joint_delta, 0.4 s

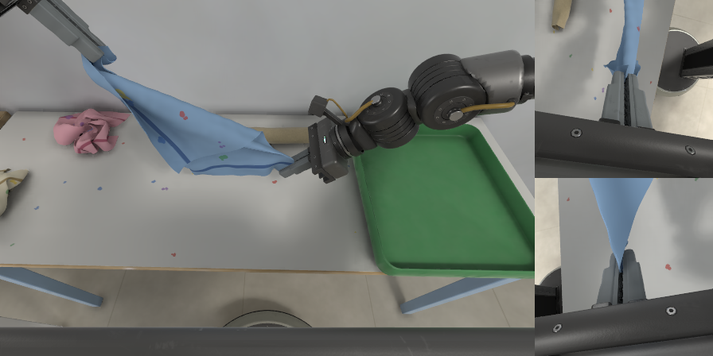R joints 102 37 -115 124 -22 1 -94, 439 -38 147, 2 74 -67, 100 -2 1, 2. L joints 146 46 -122 108 -54 52 -103, 460 232 388, -1 -49 -87, -100 2 0, 3. Torso joints 644. Base. Head 0 55. Camera 122 0 570, 57 0 -82, 0 -100 0

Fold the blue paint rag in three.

R619494509523393569597501 L459605480548525459453501 B500500500 E500500
